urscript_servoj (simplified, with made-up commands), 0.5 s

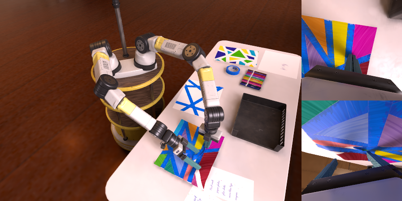R joints 1 87 44 61 -45 4 -49, 819 268 40, 48 67 -56, -88 33 -36, 110. L joints 35 73 42 57 -58 63 -39, 747 360 18, 3 2 -100, 75 66 4, 1. Camera 1220 3 929, -71 9 -70, 19 98 -7
right: servoj([0.0101, 1.5196, 0.7624, 1.0586, -0.7813, 0.0744, -0.8556])
right: rq_move(0)
left: servoj([0.6151, 1.2747, 0.7400, 0.9972, -1.0084, 1.1050, -0.6880])
left: rq_move(252)

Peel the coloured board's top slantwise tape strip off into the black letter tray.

right: servoj([0.0177, 1.5360, 0.7868, 1.0490, -0.9608, 0.0923, -1.0803])
left: servoj([0.6123, 1.2792, 0.7394, 0.9887, -1.0085, 1.1079, -0.6913])
left: rq_move(254)
